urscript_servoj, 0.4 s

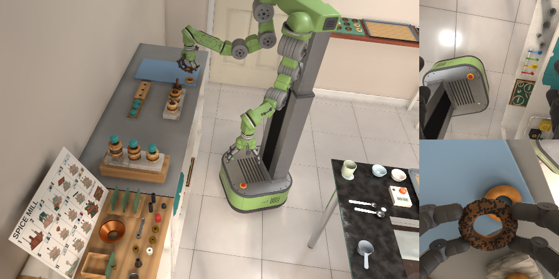R joints 16 -18 64 64 123 144 -23, 461 -306 77, 0 -1 -100, -64 77 -1, 41, tips 18 -30 131, 18 27 130, -18 26 130, -18 -28 130. L joints 44 -22 63 69 124 143 -113, 350 457 62, 0 0 -100, 97 -23 0, 126, tips 18 74 147, 18 -74 147, -18 -74 147, -18 74 147. Torso joints 776. Base. Camera 878 1526 1311, -22 -68 -70, -97 25 7
servoj([0.2762, -0.3074, 1.1249, 1.1186, 2.1471, 2.5065, -0.3934]) # right
rq_move(172) # right
set_thumb([0.018, -0.030, 0.131]) # right
set_index([0.018, 0.027, 0.130]) # right
set_middle([-0.018, 0.026, 0.130]) # right
set_ring([-0.018, -0.028, 0.130]) # right
servoj([0.7669, -0.3775, 1.0914, 1.2103, 2.1627, 2.4927, -1.9760]) # left
rq_move(0) # left
set_thumb([0.018, 0.074, 0.147]) # left
set_index([0.018, -0.074, 0.147]) # left
set_middle([-0.018, -0.074, 0.147]) # left
set_ring([-0.018, 0.074, 0.147]) # left
set_torso([0.776])
set_base([0.000, 0.000, 0.0000])

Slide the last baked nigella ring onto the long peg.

servoj([0.0893, -0.1651, 1.1946, 0.9634, 2.0409, 2.6423, -0.3155]) # right
rq_move(202) # right
set_thumb([0.018, -0.027, 0.130]) # right
set_index([0.018, 0.018, 0.127]) # right
set_middle([-0.018, 0.018, 0.127]) # right
set_ring([-0.018, -0.019, 0.127]) # right
servoj([0.7680, -0.3732, 1.0794, 1.2175, 2.1644, 2.4914, -1.9760]) # left
set_torso([0.778])
set_base([0.000, 0.000, 0.0001])
